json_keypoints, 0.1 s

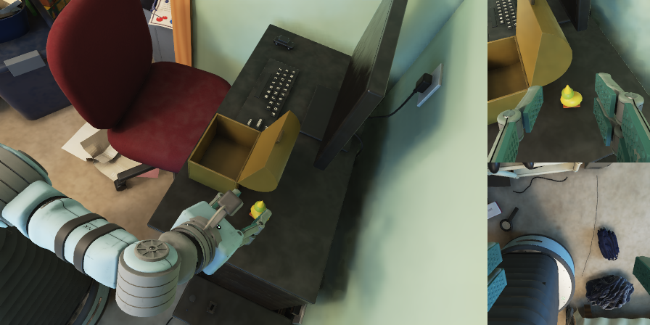R 454 -212 763, 0 0 -100, 0 -100 0, 120. L 592 318 913, 27 73 -62, 94 -35 0, 52. Camera 599 130 1411, -8 48 -87, 91 39 13
{"right": {"points": [454.4, -212.4, 883.0, 454.3, -142.4, 763.0, 454.2, -282.4, 763.1]}, "left": {"points": [559.2, 230.1, 987.9, 625.7, 305.5, 913.1, 557.9, 330.7, 913.1]}}

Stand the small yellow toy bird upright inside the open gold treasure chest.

{"right": {"points": [454.5, -212.4, 860.8, 454.4, -142.4, 740.8, 454.4, -282.4, 740.9]}, "left": {"points": [559.4, 230.1, 965.7, 625.9, 305.6, 890.9, 558.1, 330.7, 890.9]}}
